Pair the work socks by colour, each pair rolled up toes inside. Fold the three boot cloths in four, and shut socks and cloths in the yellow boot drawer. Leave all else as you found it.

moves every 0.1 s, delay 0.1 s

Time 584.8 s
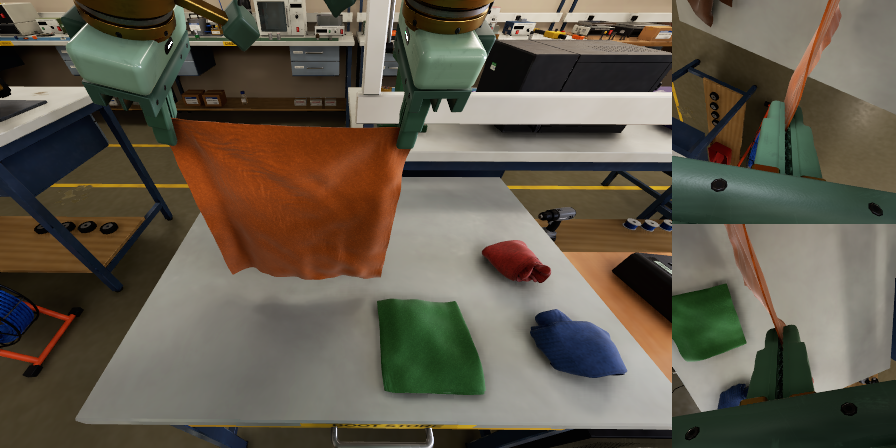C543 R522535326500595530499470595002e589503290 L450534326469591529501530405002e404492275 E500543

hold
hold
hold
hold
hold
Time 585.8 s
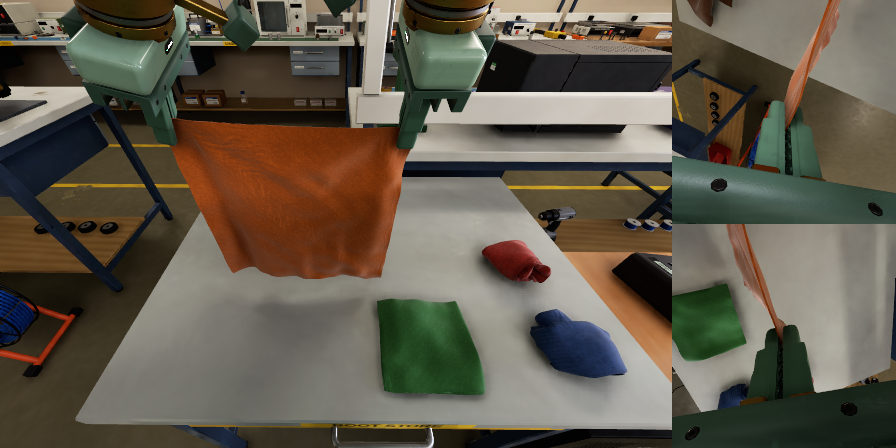C543 R522535326500595530499470595002e589503291 L450535326469591529501531405002e403492275 E500543

R500512504501500500500 L501517504501500500500
R500514506 L501520506
R500516507 L501521508
R500516509 L500520509
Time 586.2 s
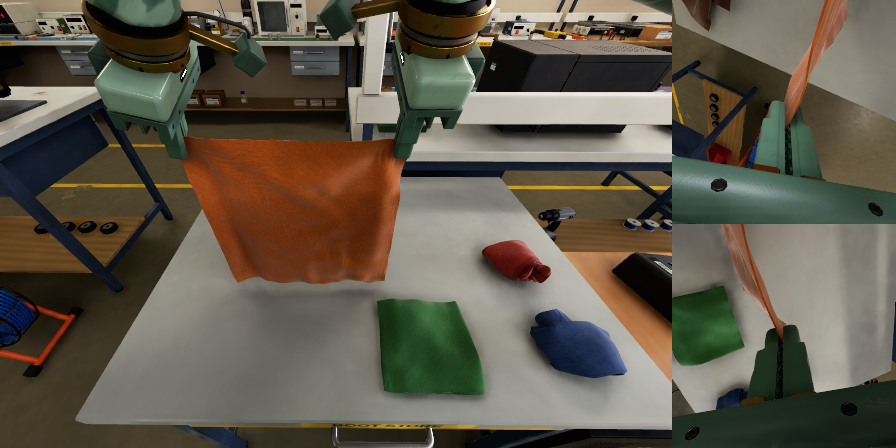C543 R522539328500595531499469595002e590506292 L450541328469590529501531405002e403495278 E500543

R501516511501500500500 L500519511501501499500
R500516513 L500517513
R500516514 L500516515
R500516516 L500515516501500499500
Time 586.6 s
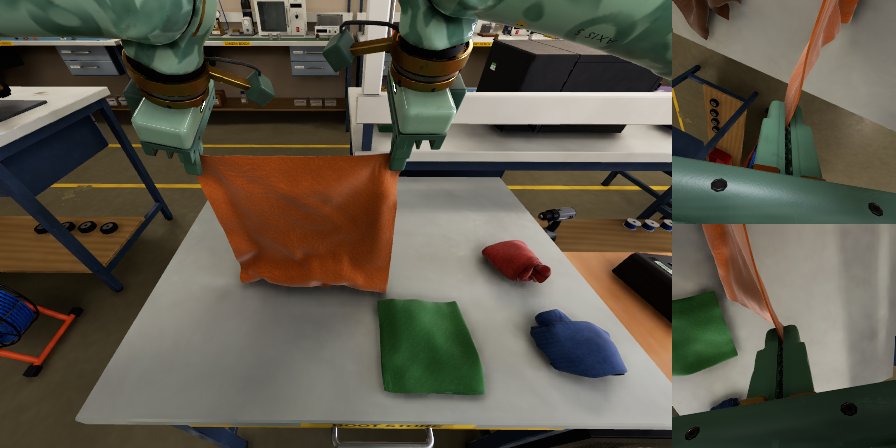C543 R522548334500595531499469595002e589514295 L450551333470591530501532405002e403503283 E500543

R500515517501500500500 L500514517501501498500
R500515516502500500500 L500514517
R500515516 L500515516501500499500
R500515516 L501515516501500499500
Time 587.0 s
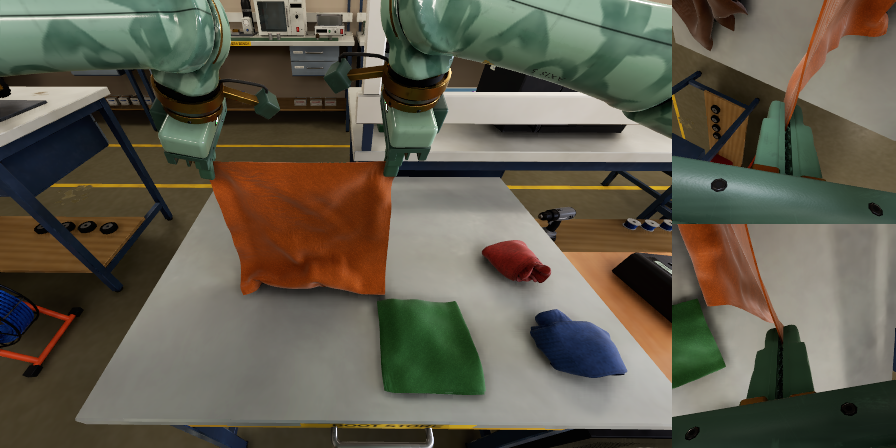C543 R522555341500595532499468595002e588520298 L450558341472591531500532405002e404509287 E500543

R500515516501500500500 L500515516502500499500
R500515516502500500500e496519505 L499515516
R500516516 L500515515501501499500
R500516516502500501500 L501516515501501499500
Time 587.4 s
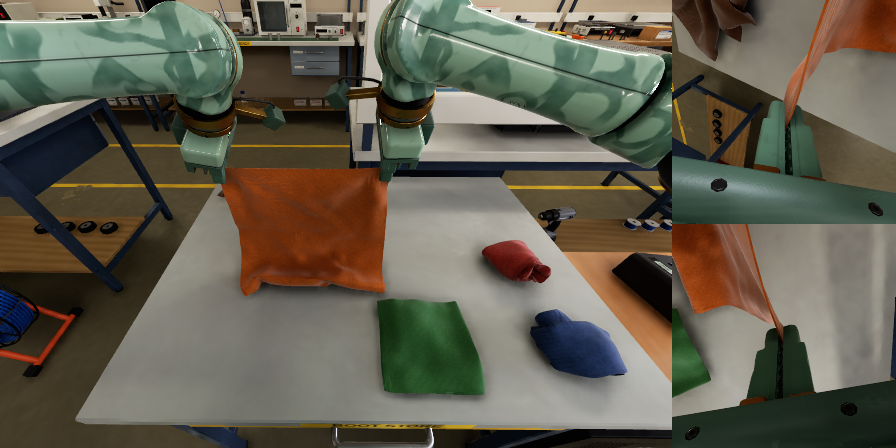C543 R522562349500594533499467594002e586528300 L450565348473591532501533406002e405515290 E500543

R500515516 L500516516502500499500
R500515516502500500500 L500515516502500499500
R500516515 L500515516
R500516516502500500500 L500516516
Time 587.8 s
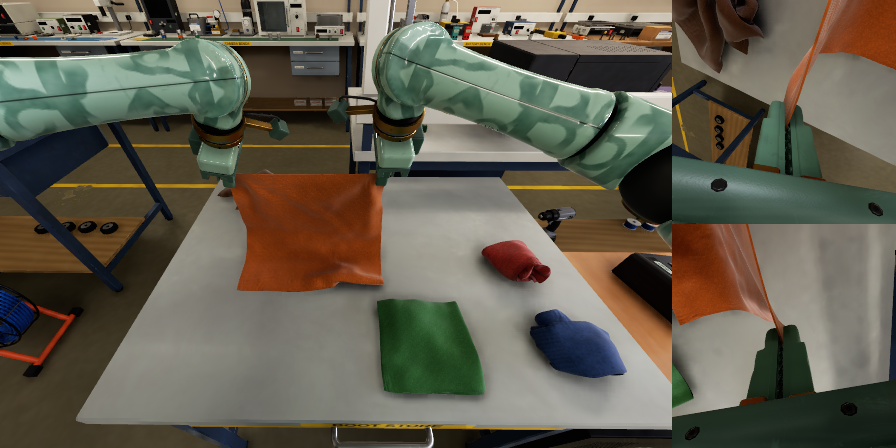C543 R522568355499594535499465594002e584532301 L450571355474591533501535406002e406520292 E500543

R500515516 L500516516502500499500
R500515516502500500500 L500515516
R500515516 L500515516502501499500
R500515515502500500500 L500514515
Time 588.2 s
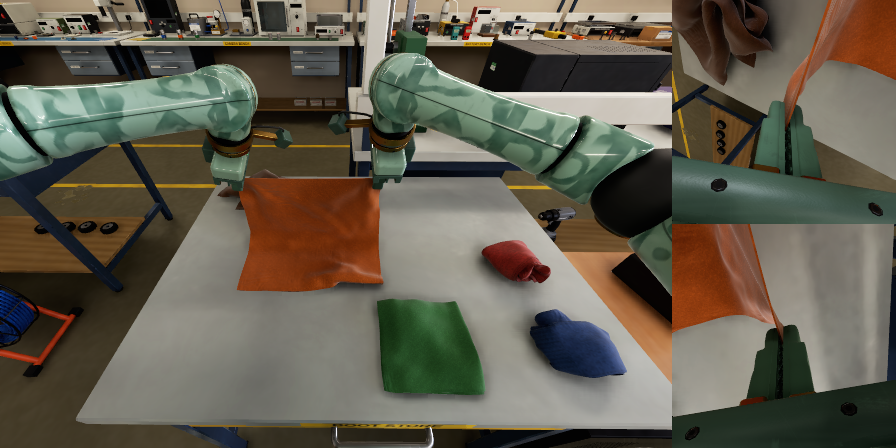C543 R522577363500593536499464593002e580539302 L450579363475590535501536407002e410527296 E500543

R500511512 L500511511
R500507508 L500508508
R500502503
L501500500501500499500
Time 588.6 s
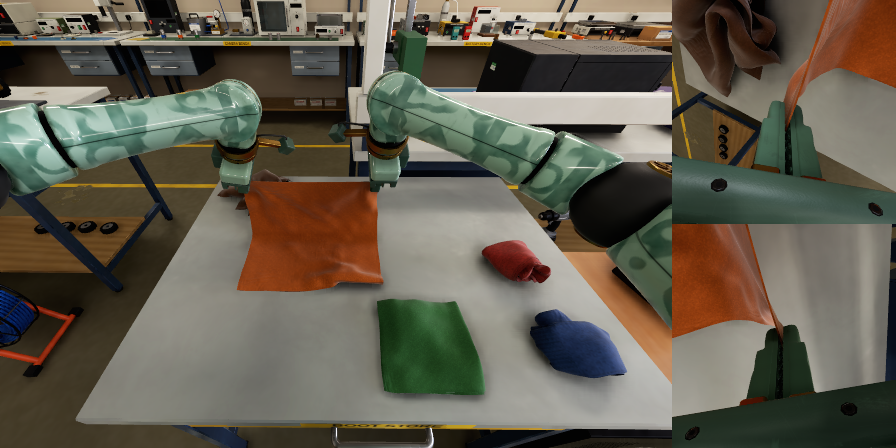C543 R522581368500593537499463593002e578542303 L449584368475590536500537407002e411530297 E500543

L501499499
hold
R500500500
hold
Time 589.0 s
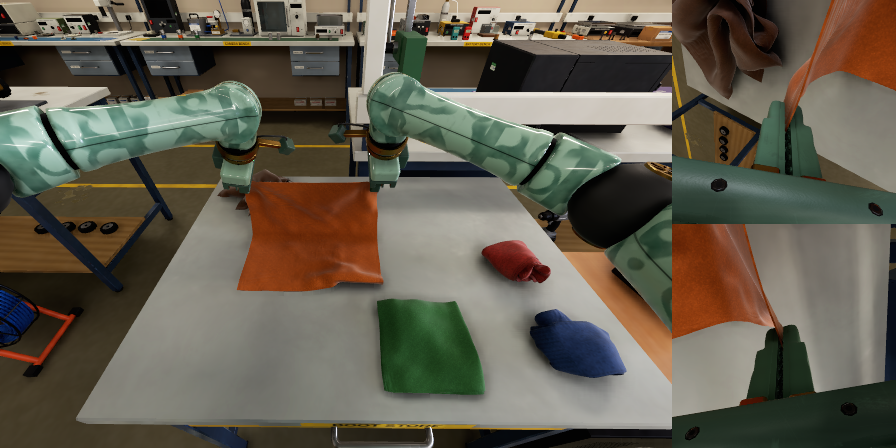C543 R522581368500593538499462593002e578542303 L450584368476590536500538407002e411531297 E500543

hold
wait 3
R500498498 L500498499
R500495496 L499495496
R500491492 L499490492500500501500
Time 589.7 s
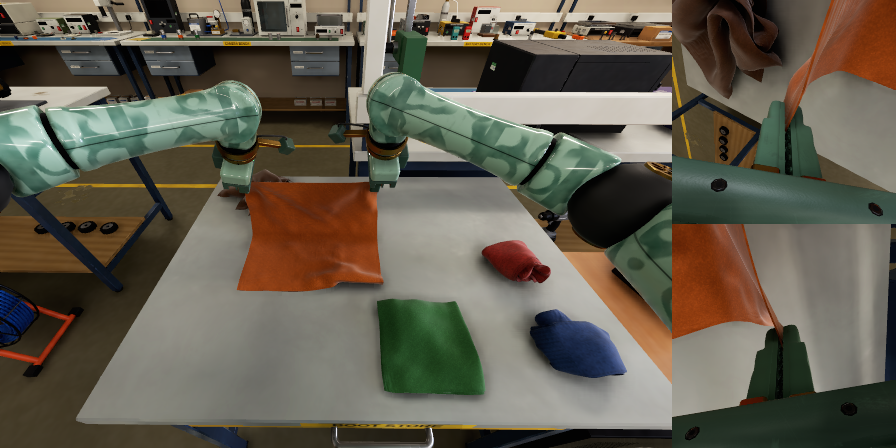C543 R522581368500593538499462593002e579541303 L450583367476590536500538407002e411530297 E500543

R499486488499500500500 L499485488499499501500
R498483485 L499482485
R498482484499500500500 L498482484
R499482484499500500500 L498481483499500501500
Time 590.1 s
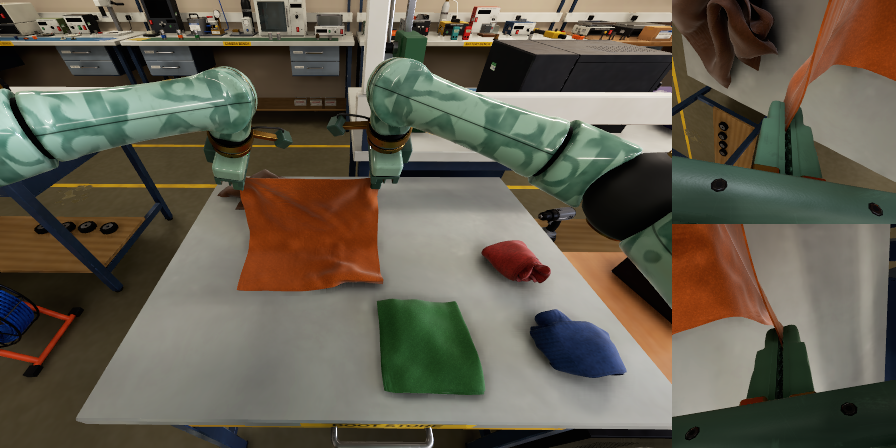C543 R522575363500593537499463593002e580539302 L449577363475590536501537407002e409527295 E500543

R499482484498500500500 L499481483
R499482483 L499482484498499501500
R499482483 L499482483
R499483483499501500500 L499482483
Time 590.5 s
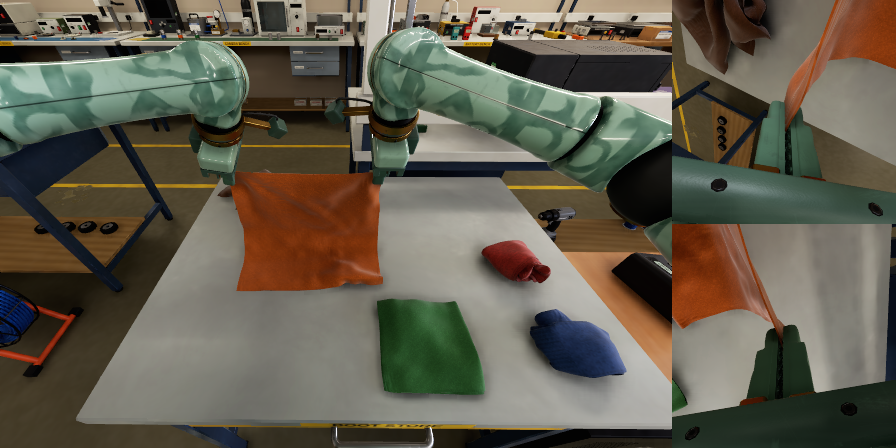C543 R521566355499593536499464593002e583531301 L449569355474590534501535406002e405519292 E500543

R499483483498501500500 L499482483499500501500
R499483483 L499482483498500501500
R500483483 L499483482498499501500
R500483482499500500500 L500482482
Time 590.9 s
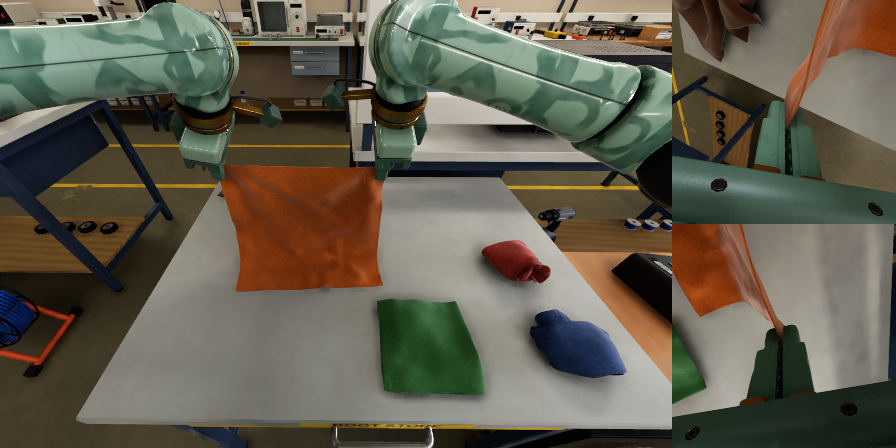C543 R521560349500594534500466594002e584527300 L448562348473591533500534406002e404515289 E500543

R500483482498500500500 L500482482
R500483482498500500500 L500483482498500501500
R500484482 L500484482
R500484483498500500500 L500483482
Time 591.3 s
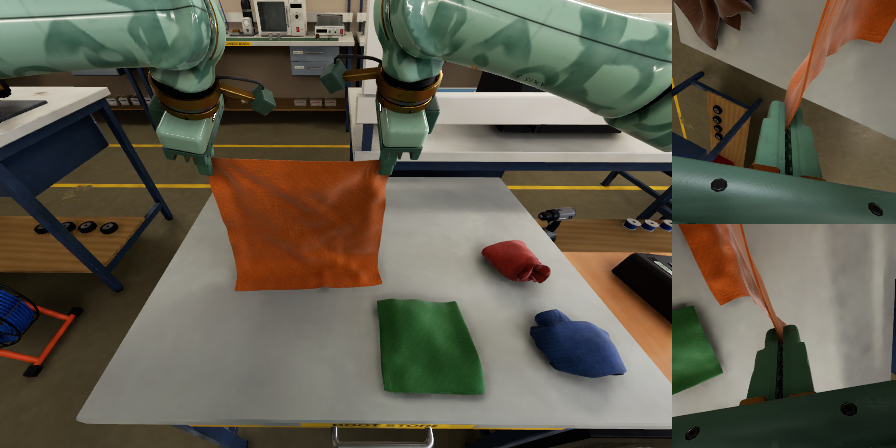C543 R521553341500595533500467595002e586520298 L448555341472591531500532405002e402508286 E500543

R500483482 L500483481499499501500
R500483481 L500484481498499501500
R500484481499500500500 L500484481
R500484482498500500500 L500484481498500501500
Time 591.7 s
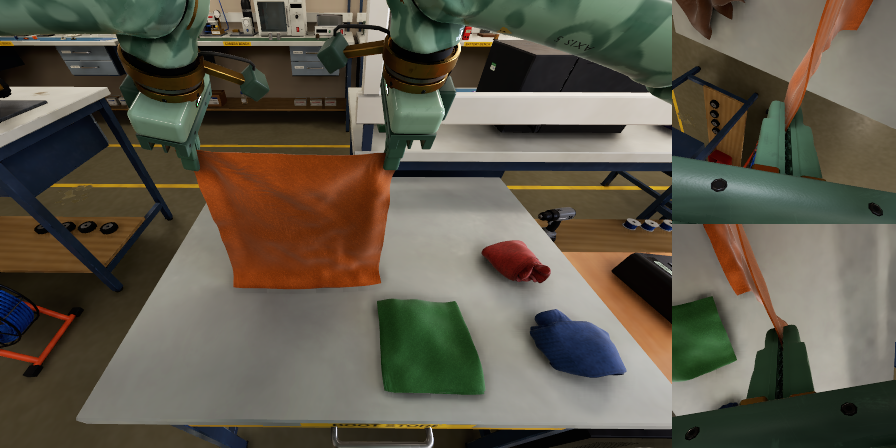C543 R521546333499595531500469595002e588513296 L448548333471591529501531405002e401502282 E500543

R500484481 L500484481
R500484481498500499500 L500484481498499501500
R500485480 L500484481
R499485481499500500500 L500485481
